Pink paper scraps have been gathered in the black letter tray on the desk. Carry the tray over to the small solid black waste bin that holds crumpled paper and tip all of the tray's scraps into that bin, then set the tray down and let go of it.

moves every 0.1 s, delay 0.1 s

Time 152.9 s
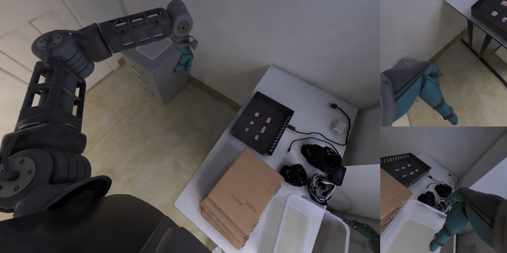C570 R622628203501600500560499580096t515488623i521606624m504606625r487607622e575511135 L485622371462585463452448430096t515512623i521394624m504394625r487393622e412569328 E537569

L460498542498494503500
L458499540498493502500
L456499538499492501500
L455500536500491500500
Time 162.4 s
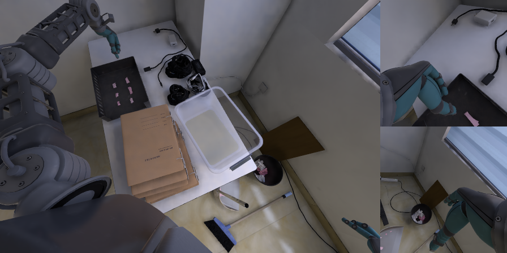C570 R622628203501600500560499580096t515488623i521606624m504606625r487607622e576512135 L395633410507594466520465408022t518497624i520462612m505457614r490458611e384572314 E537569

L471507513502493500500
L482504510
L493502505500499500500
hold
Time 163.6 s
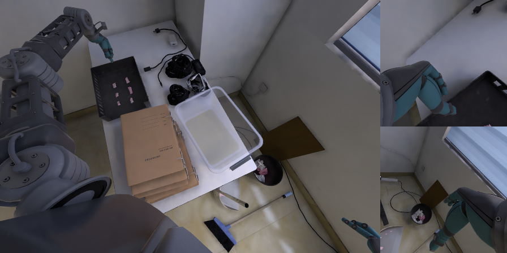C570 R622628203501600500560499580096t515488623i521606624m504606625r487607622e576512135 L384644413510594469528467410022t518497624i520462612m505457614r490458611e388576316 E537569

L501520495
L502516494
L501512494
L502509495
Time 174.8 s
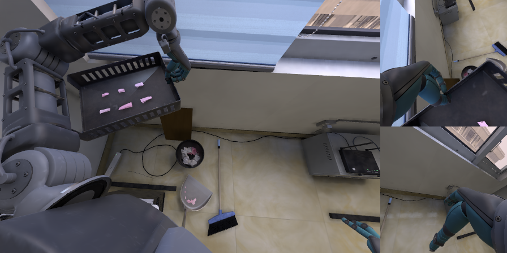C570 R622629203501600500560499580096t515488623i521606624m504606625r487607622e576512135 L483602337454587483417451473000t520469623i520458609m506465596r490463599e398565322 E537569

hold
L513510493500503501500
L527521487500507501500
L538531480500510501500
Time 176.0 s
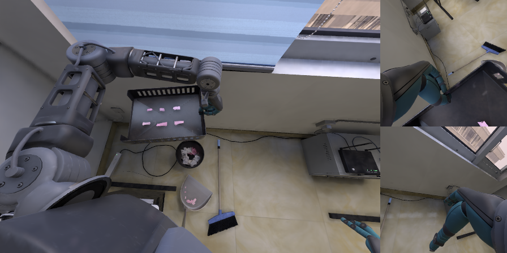C570 R622629203501600500560499580096t515488623i521606624m504606625r487607622e576512135 L520637314456590501410456504000t520469623i520458609m505464596r491471587e430578330 E537569

L536537473500510498500m501502500r500497505e537519496
L536538473500509498500m502502500e536520494
L536539472499509498500m502503499r500495506e537521491
L535540472499508498500m502504499r500494508e535521489
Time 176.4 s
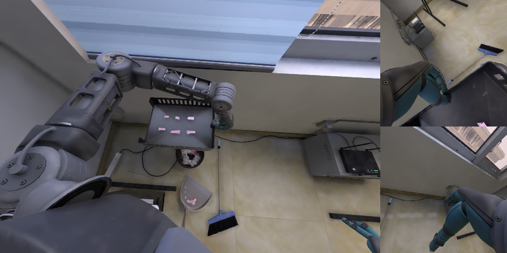C570 R622628203501600500560499580096t515488623i521606624m504606625r487607622e576512135 L535652303461592506410460517000t520469623i520458609m506464596r491469589e445586327 E537569

L534540473500508497500m501506499r499493510e535522486
L535539473500507497500m499507498r499493510e534521484
L536537473500506497500e535520481
L538535471499505498500e537520477
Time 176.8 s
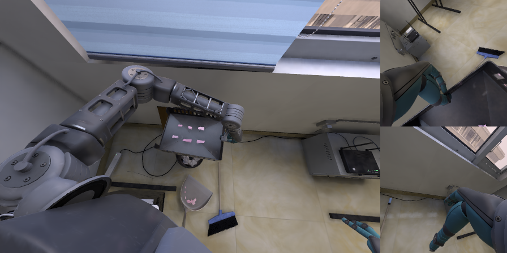C570 R622629203501600500560499580096t515488623i521606624m504606625r487607622e576512135 L549668292467594509410466526000t520469623i520458609m506464596r490462599e459595321 E537569

L539534470499505498500m499502500r501506493e537520473
L539533470500505497500e538519470
L539532470500505497500m499503500e535518467
L539532470500504497500m500505500r500505495e535517463
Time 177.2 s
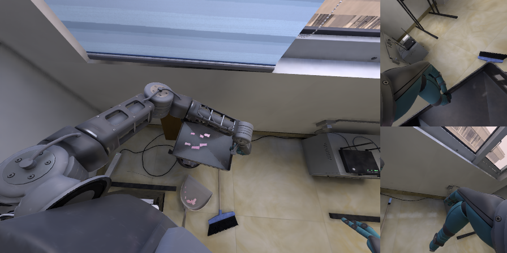C570 R622629203501600500560499580096t515488623i521606624m504606625r487607622e576512135 L565682280472596509410471533000t520469623i520458609m505464596r491466594e474603309 E537569

L540532470499504496500m500506500r500506493e532522457
L540532470499504496500m501507499r500507492e529524450
L538535471498504495500e528521446
L532539476498503492500m501501499r500497504e523517447
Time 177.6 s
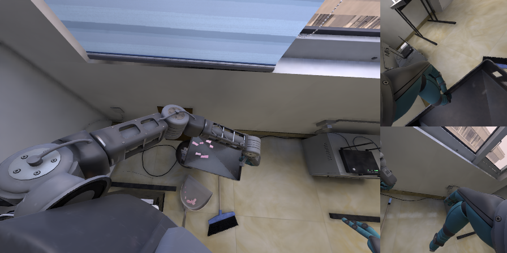C570 R622628203501600500560499580096t515488623i521606624m504606625r487607622e576511135 L581696268480598508411478539000t520469623i520458609m505465596r491473586e487612290 E537569

L524543486497502489500m501502499e514516452
L506540506496498487500r500495506e493520478
L490534527495493485500m500504500r500494507e472523506
L479522543496490484500m500505500r499493510e456523527
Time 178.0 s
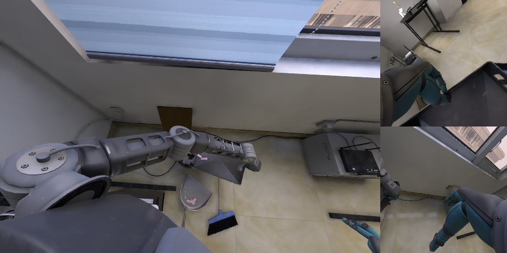C570 R623628203501600500560500580096t515488623i521606624m504606625r487607622e575511135 L586712267499600502408498538000t520469623i520458609m506464596r491468590e486621280 E537569

L475510546496488484500m499506500r499493510e450520534
L473496542496488484500e443516537
L470486537497488484500m500502500r501505494e438513534
L466476534497488484500e431514525
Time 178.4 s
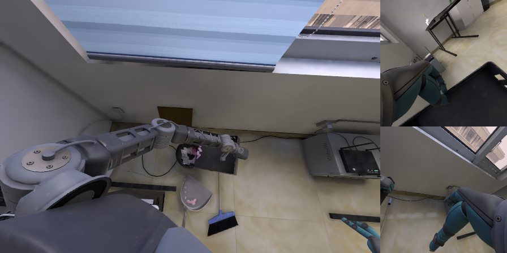C570 R622628203501600500560499580096t515488623i521606624m504606625r487607622e576512135 L576712283523597498405522522000t520469623i520458609m505464596r490463598e463629294 E537569

L462470532498488484500m500503500e427517512
L460468530499488484500m500505500r500502497e426518498
L458470527500488484500m500506500r500503496e430516488
L455473523501489484500m500507499r499504496
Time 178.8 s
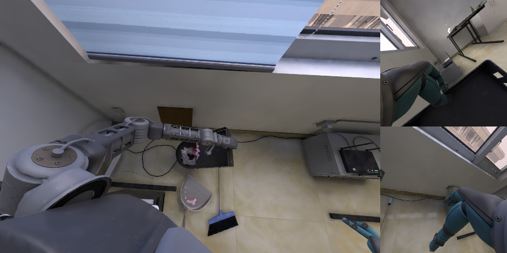C570 R622629203501600500560499580096t515488623i521606624m504606625r487607622e576512135 L561700295545589502411545506000t520469623i520458609m506464596r491468591e434635295 E537569

L452475519501489483500
L449478514502490483500
L448480508502490482500
L447481502503492482500
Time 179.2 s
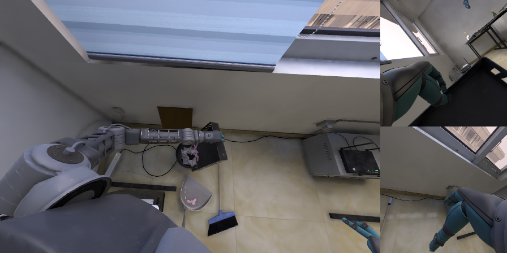C570 R622629203501600500560499580096t515488623i521606624m504606625r487607622e576512135 L541691302565575512425565495000t520470624i520459610m506465596r490471589e409637286 E537569

L446481498503493481500e453487486
L444481495504493481500e457484489
L444482492504493481500
L444483488505494481500
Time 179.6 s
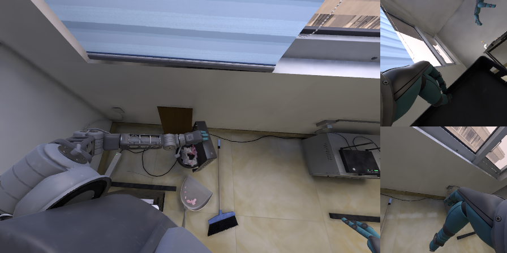C570 R622628203501600500560499580096t515488623i521606624m504606625r487607622e576512135 L519682300580555523445583493000t520470624i520459610m506465596r490471589e391630280 E537569

L445485486506495481500
L445488484507495481500
L446492483508495481500
L448495481508495481500
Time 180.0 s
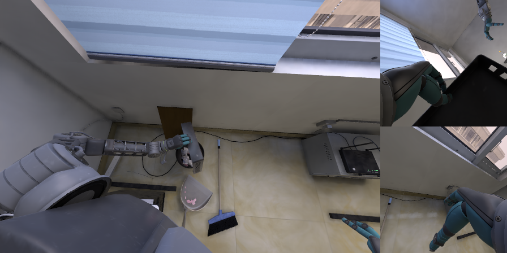C570 R622628203501600500560499580096t515488623i521606624m504606625r487607622e576512135 L497676294589530533469595498000t521470624i520459610m506466596r490471589e380625274 E537569

L450498480509495481500
L452501479509495481500
L455503479509495481500
L460504480508496482500
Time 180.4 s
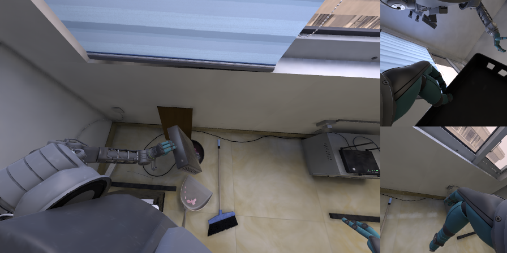C570 R622628203501600500560499580096t515488623i521606624m504606625r487607622e576512135 L477675286591503541493599509000t521471624i520459610m506466597r490471589e379626267 E537569

L465505482508497483500e515518486
L472506485507497485500e516516489
L479505488505498488500
L489503493503499493500m500500498r501497503
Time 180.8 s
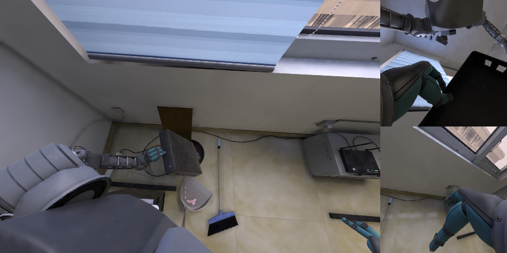C570 R622629203501600500560499580096t515488623i521606624m504606625r487607622e576512135 L464676280588481544511598519000t522471624i520459610m505466597r490471589e383631262 E537569

Lm500499497
Lm501499496
L501500501500500498500m501502495
Lm501506494
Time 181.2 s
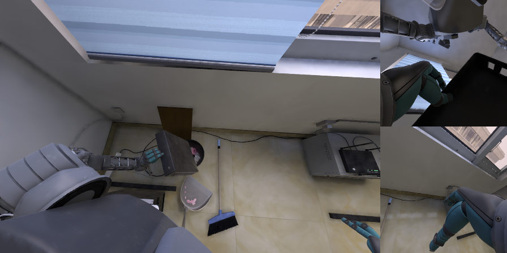C570 R622629203501600500560499580096t515488623i521606624m504606625r487607622e576512135 L463676279587479544514597520000t522470624i520459610m506462596r491467592e384632262 E537569

Lm500508495
hold
L500499501501500498500m499505500
L503498502500500499500m499505500
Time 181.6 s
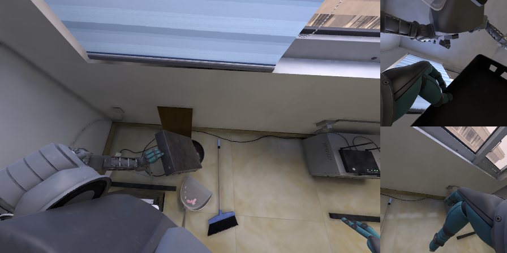C570 R622629203501600500560499580096t515488623i521606624m504606625r487607622e576512135 L463676279587478544515597520000t521471624i520459610m506464596r491468592e384632261 E537569

L515495509498503503500m499507500
L527490518496506508500m500508499
L538486526495508512500m501508497
L544485528494509515500i499510491m502507495
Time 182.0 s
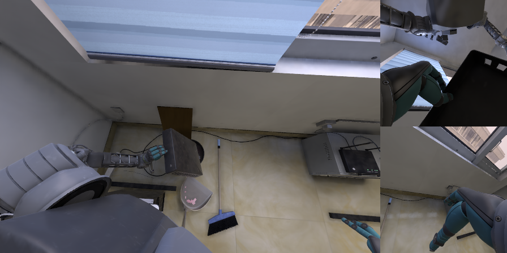C570 R622629203501600500560499580096t515488623i521606624m504606625r487607622e576512135 L473674285591489539506599515000t523471624i520459610m505467598r491468592e382629267 E537569

L548485526493510517500
L549485524493510517500
L550485524494509517500
L550484523494509517500e504488530
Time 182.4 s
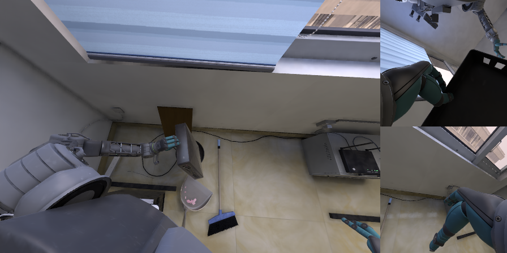C570 R622629203501600500560499580096t515488623i521606624m504606625r487607622e576512135 L493669295595515527483598506000t524471624i520460609m506467597r491468592e380624277 E537569

L550483522495508518500
L549483520495508518500
L547483518495507519500
L545482516496507519500
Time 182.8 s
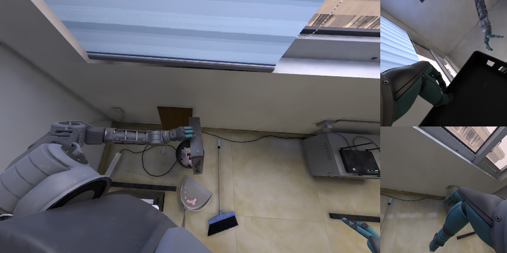C570 R622629203501600500560499580096t515488623i521606624m504606625r487607622e576512135 L512664303591540515459591503000t523471624i520460609m506467597r491468592e384620288 E537569

L542480515497506520500
L538478515498506520500
L533476514498504520500
L528474514499503521500
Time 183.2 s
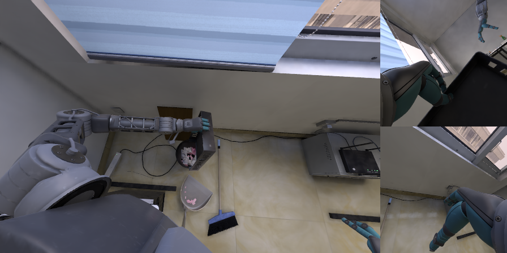C570 R622629203501600500560499580096t515488623i521606624m504606625r487607622e576512135 L527657308577563506437577504000t523470624i520460609m506467597r491468592e390616299 E537569

L522471513499502521500
L516468516499501521500
L508464518499500521500e516460533
L501461520499498521500e514461527
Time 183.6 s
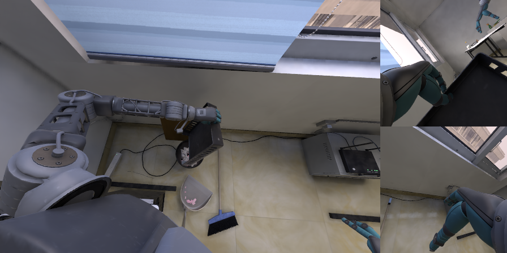C570 R622629203501600500560499580096t515488623i521606624m504606625r487607622e576512135 L534645315556583505417556504000t523470623i520459609m506467597r491468592e398603313 E537569

L493459519499497521500m499498499e509465520
L488457521499496521500m499497498
L482456522498495521500m499496498
L478457523498494521500i499512491m500498497
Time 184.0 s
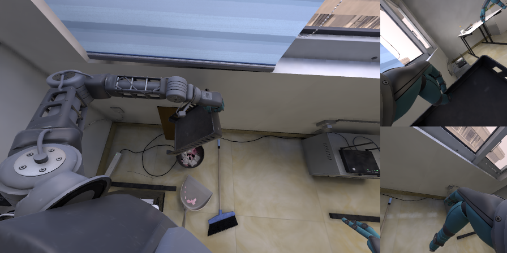C570 R622628203501600500560499580096t515488623i521606624m504606625r487607622e576512135 L528629323531595505405531498000t522468623i520458609m505463595r491468591e400590320 E537569

L473459524498494520500t500468486m500501498
L470461523497493520500m501502501r500502502
L467464523497492520500
L466468522496492521500
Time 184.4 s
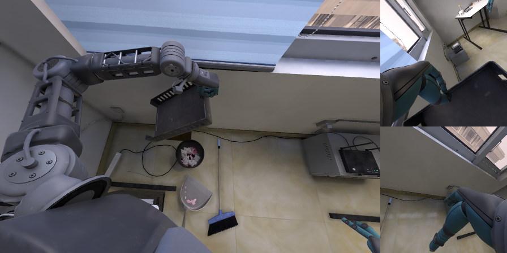C570 R622629203501600500560499580096t515488623i521606624m504606625r487607622e576512135 L516613331505600503401505488000t521468623i520457609m506464595r491468592e400581322 E537569

L465473519496492521500m500503503r500501501
L464478516495492520500m500504502
L463484512495492520500m499505501
L463489509494492521500m499506500
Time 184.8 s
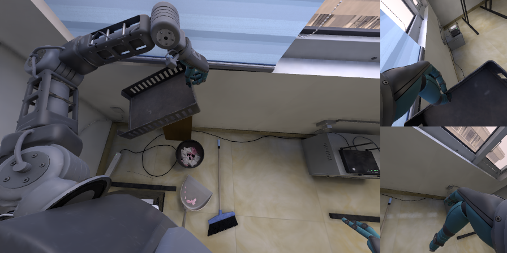C570 R622628203501600500560499580096t515488623i521606624m504606625r487607622e576512135 L500604337480598495405479479000t521468623i520457609m506465595r491469592e400575323 E537569

L465493505494493520500m499507500r501499500e503488502
L468497502494494518500m499507499e501489501
L473501499494496515500e502492501
L478503498495497513500m501500501r499500500e502497501
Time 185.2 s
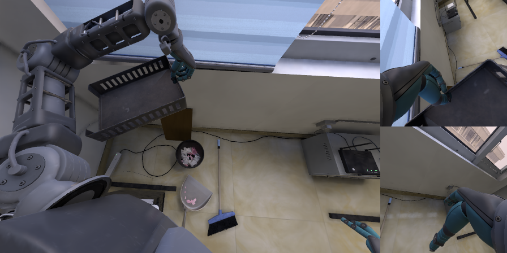C570 R622629203501600500560499580096t515488623i521606624m504606625r487607622e576512135 L486603337459590485414457474000t521469623i520457609m505465595r492468592e399572323 E537569

L487501499497498508500m502500502
Lm502500504
hold
L501500500499500503500m501504503
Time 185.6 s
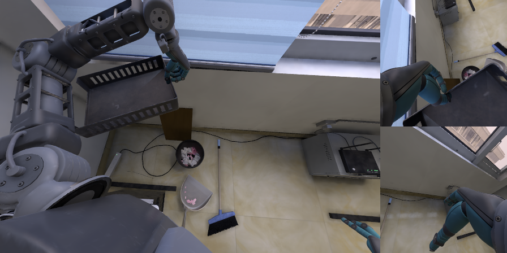C570 R622629203501600500560499580096t515488623i521606624m504606625r487607622e576512135 L482603337455587483417451474000t521468623i520457609m507463597r490468592e398571323 E537569

Lm500506501r501501500
hold
hold
L500499500499500503500m498502498 B499500502
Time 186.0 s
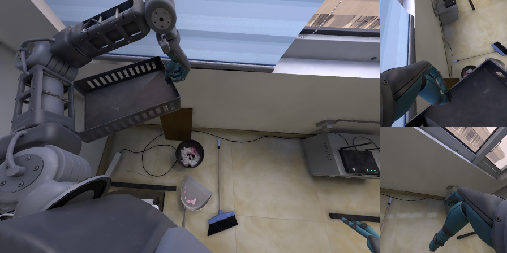C570 R622629203501600500560499580096t515488623i521606624m504606625r487607622e576512135 L483603337453587482417450474000t521468623i520457609m506464597r491469592e399571323 E537569

Lm498503497r499499500 B497498508
Lm498504496 B494496517
L500499500m498506496 B491494526
Lm499508497r500500501 B487492535
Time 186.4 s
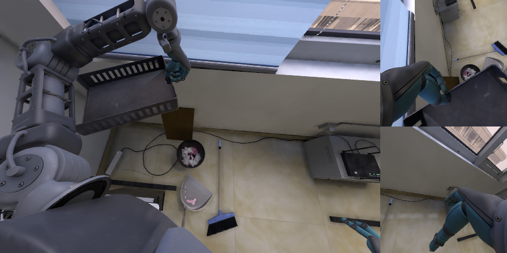C570 R623629203501600500560499580096t515488623i521606624m504606625r487607622e576512135 L483603337453586482418449474000t520468623i520457609m504464595r490468591e400571323 E537569

Lm501509498r500501502 B484490543
B480489552
Lm502502501r500501500 B477488559
L499500500m502501502r501500500 B473487566
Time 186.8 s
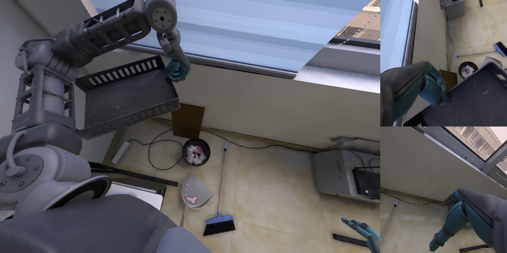C570 R622629203501600500560500580096t515488623i521606624m504606625r487607622e576512135 L483603337453586482418449474000t521468623i520457609m505465595r490469593e400571323 E537569

L499500500500500502500m502501503 B469487572
Lr500499500 B466488577
Lm500503503 B463489581
Lm499504502r499499500 B461490584
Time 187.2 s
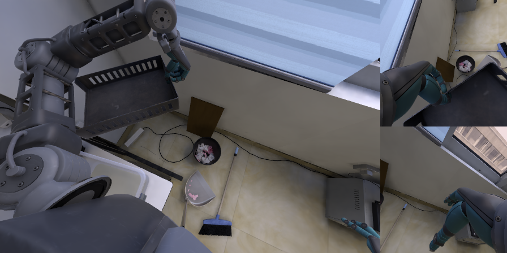C570 R622629203501600500560500580096t515488623i521606624m504606625r487607622e576512135 L482603337453586482418449474000t521468623i520457609m507464596r491468592e400571323 E537569

B459492587
B457494588
L500499500 B456497589
Lm499502499r500501500 B457500588
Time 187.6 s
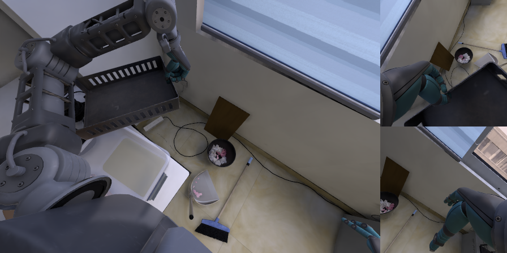C570 R622629203501600500560500580096t515488623i521606624m504606625r487607622e576512135 L482603337453586482418450474000t520468623i520457609m506464597r490468592e400571323 E537569

Lm499504498 B458503587
Lm499505497 B460505584
Lm500506497 B463506581
Lm500508497r501500500 B466508576
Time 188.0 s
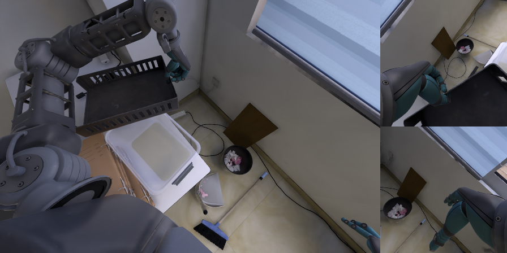C570 R622629203500600500560500580096t515488623i521606624m504606625r487607622e576512135 L482603337453586482418449474000t520468623i520457609m505464596r490468592e400571323 E537569

Lm501509497 B469510571
B473510565
Lm501502500 B476510558
Lm501502499 B480509550
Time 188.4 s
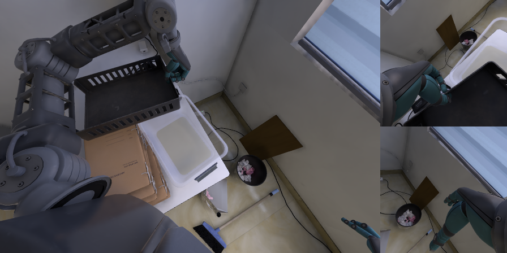C570 R622629203501600500560500580096t515488623i521606624m504606625r487607622e576512135 L482603337453586482418449474000t521468623i520457609m506465596r491468592e400571323 E537569

Lm501503499 B484508542
Lm500504499 B488507534
Lm499505500r499500500 B492506526
Lm499506500 B495504516
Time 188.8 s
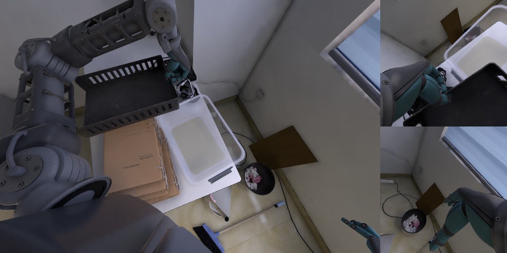C570 R622629203501600500560500580096t515488623i521606624m504606625r487607622e576512135 L482603337453586482418449474000t520468623i520457609m506464596r491468592e400571323 E537569

B498501507
hold
Lm501502500
Lm501503500
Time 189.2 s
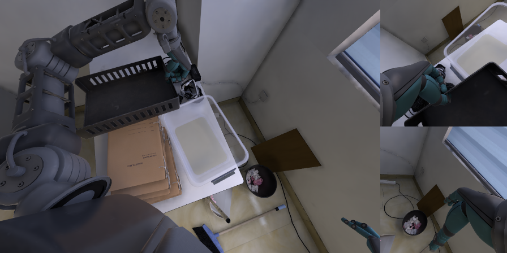C570 R623629203501600500560499580096t515488623i521606624m504606625r487607622e576512135 L483603337453586482418449474000t520468623i520457609m505464596r490468592e400571323 E537569

hold
Lm501505500
Lm500506500
Lm500507500
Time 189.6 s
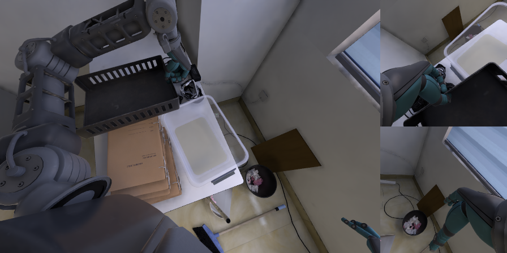C570 R622629203501600500560499580096t515488623i521606624m504606625r487607622e576512135 L482603337452586482418449474000t521468623i520457609m506465596r490468592e400571323 E537569

hold
hold
Lm500501500
L494499507500497502500m499501500
L482497521500491503500m499502500
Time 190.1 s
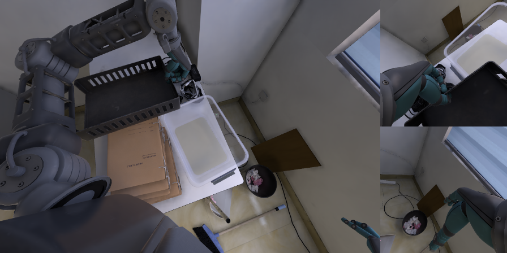C570 R622629203501600500560499580096t515488623i521606624m504606625r487607622e576512135 L482603337452586482418449473000t520468623i520457609m506464596r490468592e399571323 E537569

L470496534500485504500m499504500
L463496541500482505500m500505500r501500501
L459497543500481505500m500507500
L457497543500480504500
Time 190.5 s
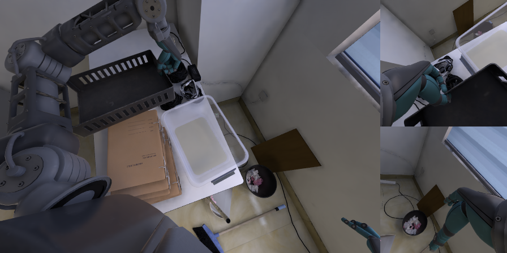C570 R622629203501600500560499580096t515488623i521606624m504606625r487607622e576512135 L470602350454585473427447457000t520468623i520457609m505464596r491468592e393570320 E537569

L456498543501480504500
L455499542501480504500m501502500r500500499
L455499541500480504500
L454499540500480504500m502502500
